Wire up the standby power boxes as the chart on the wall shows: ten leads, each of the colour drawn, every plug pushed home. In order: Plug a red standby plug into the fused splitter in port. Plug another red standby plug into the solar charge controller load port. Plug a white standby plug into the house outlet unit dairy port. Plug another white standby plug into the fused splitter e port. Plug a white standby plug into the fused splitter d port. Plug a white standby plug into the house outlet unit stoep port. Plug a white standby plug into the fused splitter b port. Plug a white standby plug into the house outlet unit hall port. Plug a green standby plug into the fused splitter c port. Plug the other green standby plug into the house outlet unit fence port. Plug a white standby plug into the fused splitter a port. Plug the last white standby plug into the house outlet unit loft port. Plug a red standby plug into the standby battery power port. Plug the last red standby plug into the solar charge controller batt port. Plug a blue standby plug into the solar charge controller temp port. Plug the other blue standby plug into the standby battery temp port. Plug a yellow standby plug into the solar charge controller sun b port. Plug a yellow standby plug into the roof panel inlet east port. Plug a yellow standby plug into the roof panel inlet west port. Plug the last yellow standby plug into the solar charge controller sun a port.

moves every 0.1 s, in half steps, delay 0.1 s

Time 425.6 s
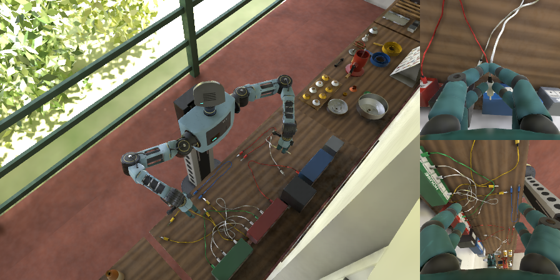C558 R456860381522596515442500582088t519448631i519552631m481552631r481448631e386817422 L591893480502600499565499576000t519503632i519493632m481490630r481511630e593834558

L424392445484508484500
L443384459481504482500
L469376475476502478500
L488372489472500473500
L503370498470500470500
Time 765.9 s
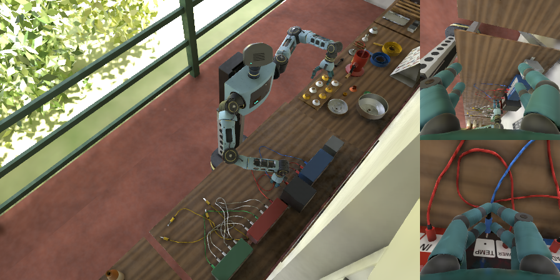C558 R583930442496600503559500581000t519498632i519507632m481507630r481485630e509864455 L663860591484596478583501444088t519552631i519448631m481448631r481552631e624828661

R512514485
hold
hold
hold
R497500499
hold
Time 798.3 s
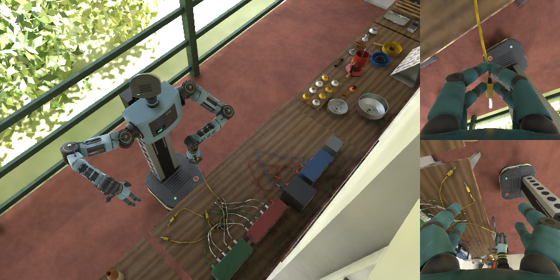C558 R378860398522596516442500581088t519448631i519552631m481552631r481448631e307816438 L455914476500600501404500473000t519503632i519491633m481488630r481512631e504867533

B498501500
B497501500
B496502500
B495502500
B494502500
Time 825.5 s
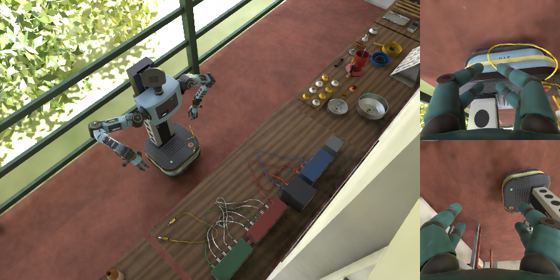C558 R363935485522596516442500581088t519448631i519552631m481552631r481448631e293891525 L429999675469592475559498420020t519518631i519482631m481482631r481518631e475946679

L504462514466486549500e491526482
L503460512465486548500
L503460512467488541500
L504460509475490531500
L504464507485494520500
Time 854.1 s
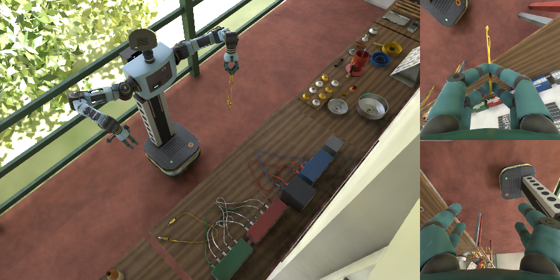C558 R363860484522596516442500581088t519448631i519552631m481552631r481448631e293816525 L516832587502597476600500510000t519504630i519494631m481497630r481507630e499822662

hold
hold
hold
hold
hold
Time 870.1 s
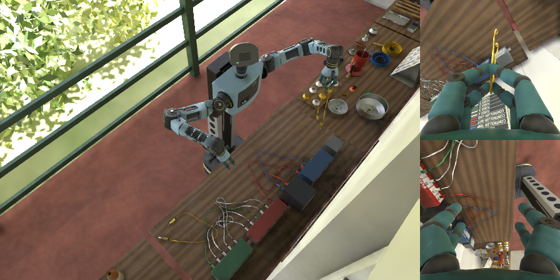C558 R503860447522596516442500581088t519448631i519552631m481552631r481448631e432816487 L655832551502597476599500510000t519504630i519494631m481497630r481507630e638822625

hold
hold
hold
hold
hold
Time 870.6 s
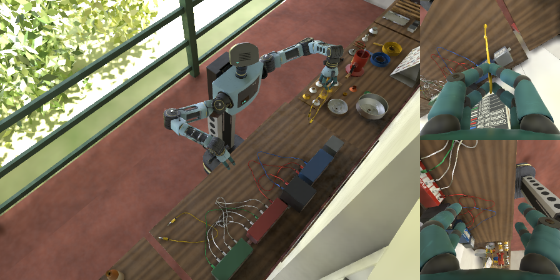C558 R503860447522596516442500581088t519448631i519552631m481552631r481448631e432816487 L655832551502597476599500510000t519504630i519494631m481497630r481507630e638822625

hold
hold
hold
hold
hold
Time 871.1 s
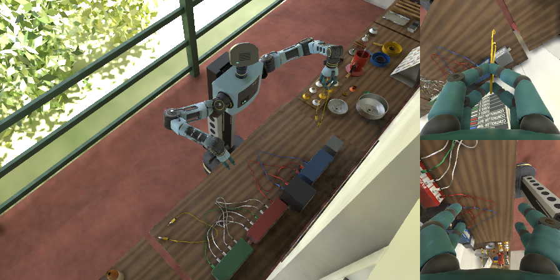C558 R503860447522596516442500581088t519448631i519552631m481552631r481448631e432816487 L655832551502597476599500510000t519504630i519494631m481497630r481507630e638822625

hold
hold
hold
hold
hold
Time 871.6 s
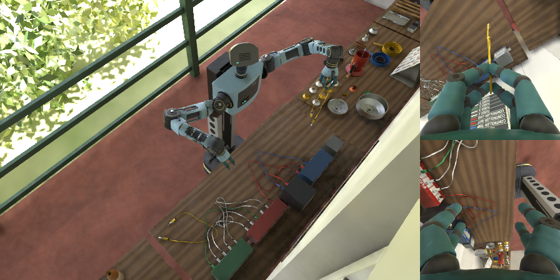C558 R503860447522596516442500581088t519448631i519552631m481552631r481448631e432816487 L655832551502597476599500510000t519504630i519494631m481497630r481507630e638822625

hold
hold
hold
hold
hold
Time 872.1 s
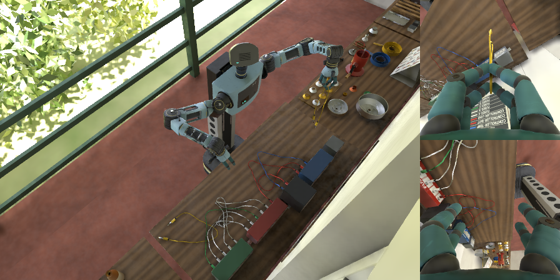C558 R503860447522596516442500581088t519448631i519552631m481552631r481448631e432816487 L655832551502597476599500510000t519504630i519494631m481497630r481507630e638822625

hold
hold
hold
hold
hold
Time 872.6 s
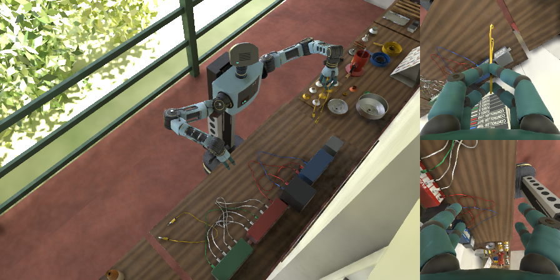C558 R503860447522596516442500581088t519448631i519552631m481552631r481448631e432816487 L655832551502597476599500510000t519504630i519494631m481497630r481507630e638822625

hold
hold
hold
hold
hold
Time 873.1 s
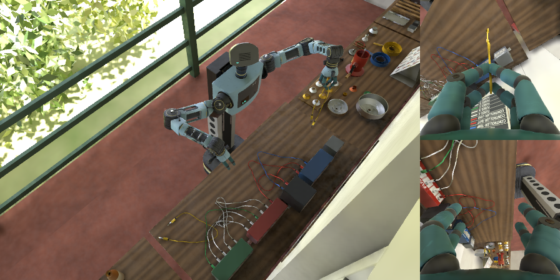C558 R503860447522596516442500581088t519448631i519552631m481552631r481448631e432816487 L655832551502597476599500510000t519504630i519494631m481497630r481507630e638822625

hold
hold
hold
hold
hold
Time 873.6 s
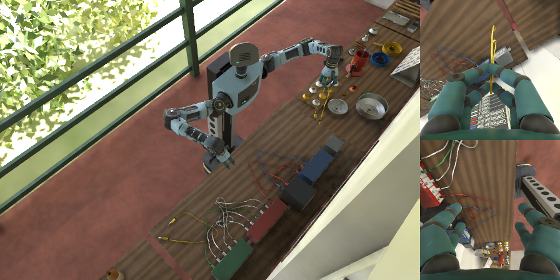C558 R503860447522596516442500581088t519448631i519552631m481552631r481448631e432816487 L655832551502597476599500510000t519504630i519494631m481497630r481507630e638822625

hold
hold
hold
hold
hold
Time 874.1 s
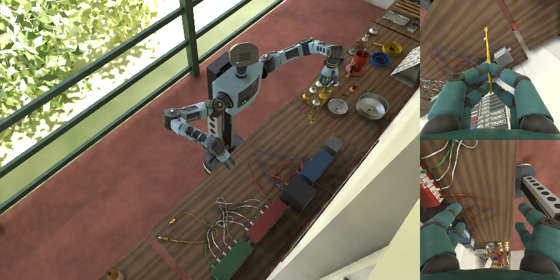C558 R503860447522596516442500581088t519448631i519552631m481552631r481448631e432816487 L655832551502597476599500510000t519504630i519494631m481497630r481507630e638822625

hold
hold
hold
hold
hold
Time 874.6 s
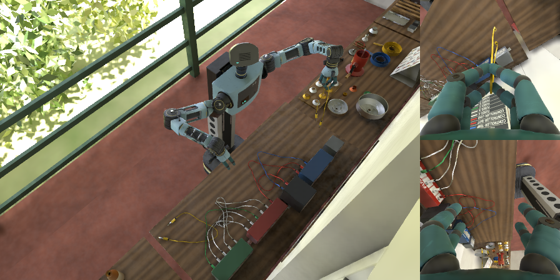C558 R503860447522596516442500581088t519448631i519552631m481552631r481448631e432816487 L655832551502597476599500510000t519504630i519494631m481497630r481507630e638822625

hold
hold
hold
hold
hold
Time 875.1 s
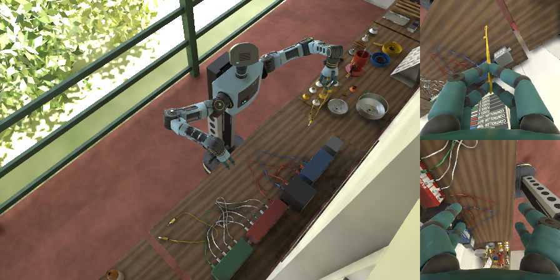C558 R503860447522596516442500581088t519448631i519552631m481552631r481448631e432816487 L655832551502597476599500510000t519504630i519494631m481497630r481507630e638822625

hold
hold
hold
hold
hold
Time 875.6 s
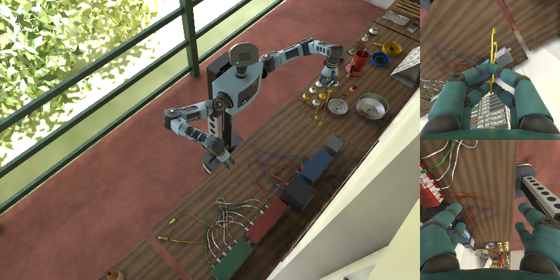C558 R503860447522596516442500581088t519448631i519552631m481552631r481448631e432816487 L655832551502597476599500510000t519504630i519494631m481497630r481507630e638822625

hold
hold
hold
hold
hold
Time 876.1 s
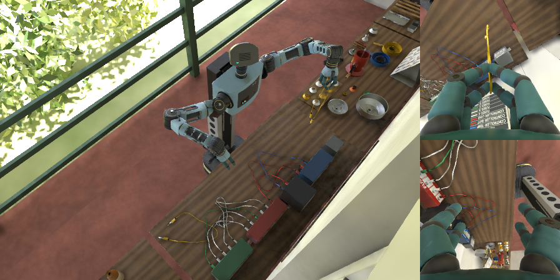C558 R503860447522596516442500581088t519448631i519552631m481552631r481448631e432816487 L655832551502597476599500510000t519504630i519494631m481497630r481507630e638822625

hold
hold
hold
hold
hold
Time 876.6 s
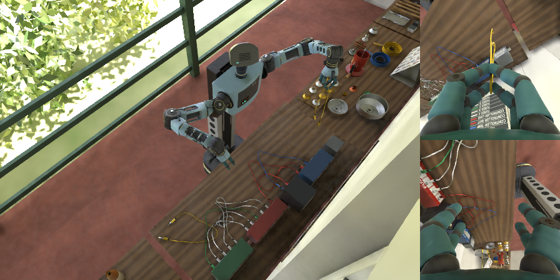C558 R503860447522596516442500581088t519448631i519552631m481552631r481448631e432816487 L655832551502597476599500510000t519504630i519494631m481497630r481507630e638822625

hold
hold
hold
hold
hold
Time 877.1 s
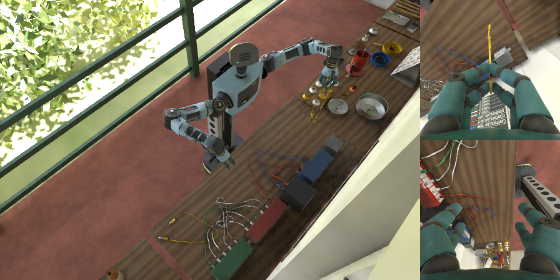C558 R503860447522596516442500581088t519448631i519552631m481552631r481448631e432816487 L655832551502597476599500510000t519504630i519494631m481497630r481507630e638822625

hold
hold
hold
hold
hold
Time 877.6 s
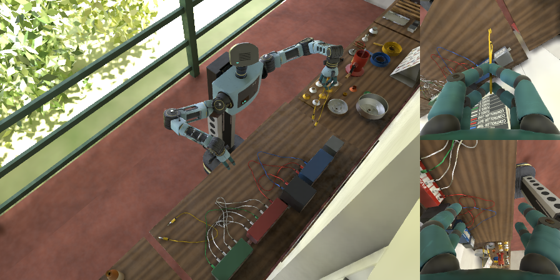C558 R503860447522596516442500581088t519448631i519552631m481552631r481448631e432816487 L655832551502597476599500510000t519504630i519494631m481497630r481507630e638822625

hold
hold
hold
hold
hold
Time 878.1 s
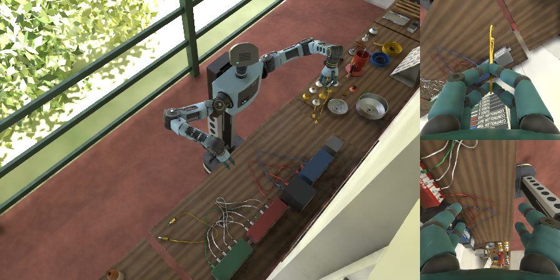C558 R503860447522596516442500581088t519448631i519552631m481552631r481448631e432816487 L655832551502597476599500510000t519504630i519494631m481497630r481507630e638822625

hold
hold
hold
hold
hold
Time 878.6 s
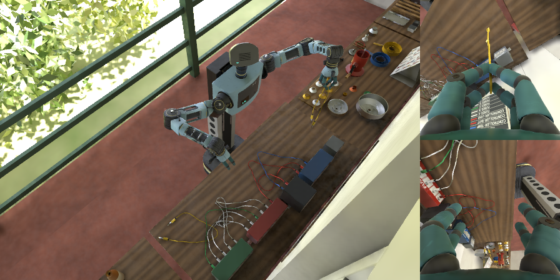C558 R503860447522596516442500581088t519448631i519552631m481552631r481448631e432816487 L655832551502597476599500510000t519504630i519494631m481497630r481507630e638822625

hold
L497510502
L496524501497500499500
L494542499
L492556496497500499500
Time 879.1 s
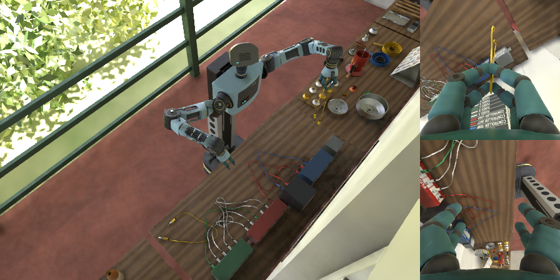C558 R503860447522596516442500581088t519448631i519552631m481552631r481448631e432816487 L655834551502597476599500510000t519504630i519494631m481497630r481507630e638822626

L487572495497498499500
L478582493
L463590491
L448594491500498500500
L433590490
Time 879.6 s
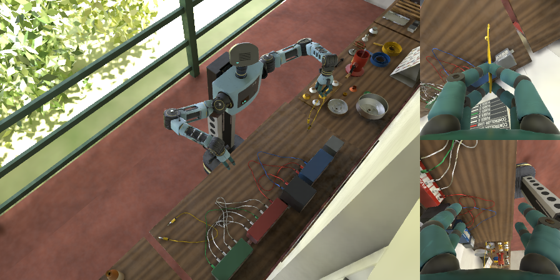C558 R503860447522596516442500581088t519448631i519552631m481552631r481448631e432816487 L652848549503597475599500511000t519504630i519494631m481497630r481507630e636827631

L421584490503496501500
L416580489508496502500
L413580489515496504500
L413580486521498505500e519510456
L413580486525498505500e525510440
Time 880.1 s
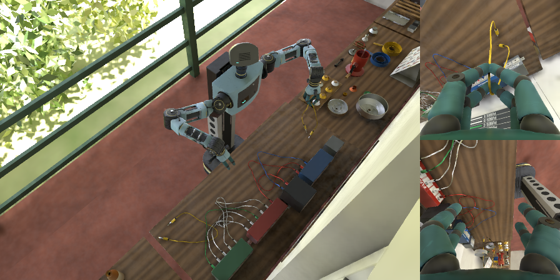C558 R503860447522596516442500581088t519448631i519552631m481552631r481448631e432816487 L637866546504598479599499514000t519504630i519494631m481497630r481507630e636830632

L415580488529498504500e528512423
L416580486532498505500e527516412
L416582486532500505500
L417582488529500504500
L417582488519500504500
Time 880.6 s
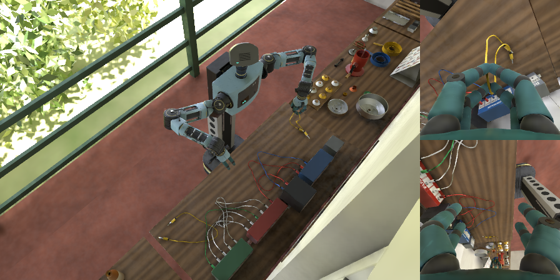C558 R503860447522596516442500581088t519448631i519552631m481552631r481448631e432816487 L620883543501600499599499515000t519504630i519494631m481497630r481507630e641833617

L417582491511500502500
L417584491
L418584493
L420584491
L420586491
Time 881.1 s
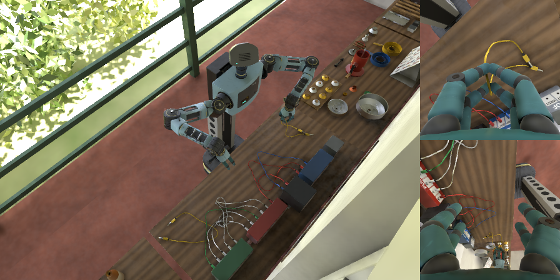C558 R503860447522596516442500581088t519448631i519552631m481552631r481448631e432816487 L603900541500600509599499515000t519504630i519494631m481497630r481507630e642841602

L420586491496500501500e485550445
L421586493493500500500e481548447
L422586495487500499500
L425588495483500500500
L432586495
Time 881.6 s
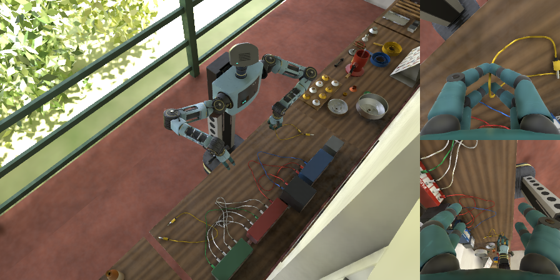C558 R503860447522596516442500581088t519448631i519552631m481552631r481448631e432816487 L587918539500600507599499515000t519504630i519494631m481497630r481507630e639852590

L442580496
L453570495
L466560496496500501500
L476548497
L483536500
